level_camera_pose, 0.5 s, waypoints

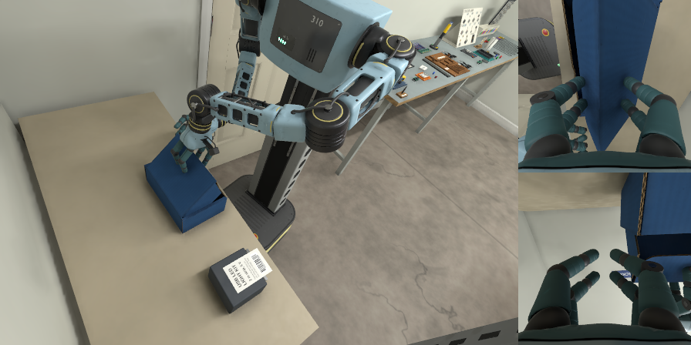R -124 687 708, -79 7 -60, 60 -4 -80, 14, tips 19 -15 131, 19 15 131, -19 15 131, -19 -15 131. L -66 657 559, -11 99 -10, -76 -15 -64, 50, tips 19 33 131, 19 -33 131, -19 -33 131, -19 33 131. Base. Camera 811, 16 75 64, 98 -21 0
R469672427421507440560496420014t500500500i500500500m500500500r500500500 L483664390489599490424485436050t500500500i500500500m500500500r500500500 B500500500

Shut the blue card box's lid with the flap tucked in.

R469672427420507440560496420014 L485668391478596482427471438046t500499499i500503499m500503500
